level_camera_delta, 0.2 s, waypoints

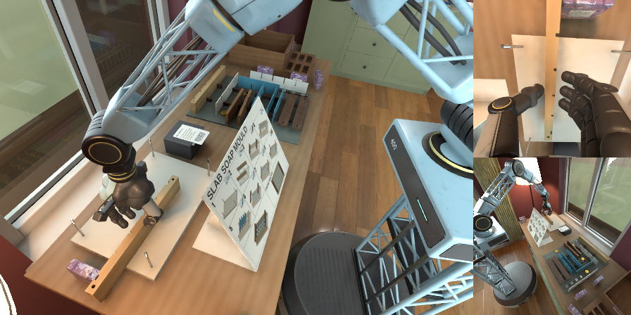R -222 623 373, -1 100 0, -93 -1 37, 29, tips 0 -27 176, 30 25 178, 0 25 178, -30 25 178. Base. Camera 726, 4 72 70, 100 -6 0

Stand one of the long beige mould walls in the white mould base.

R498506493504499510499t500500500i500500500m500500499r500500499 B500500500
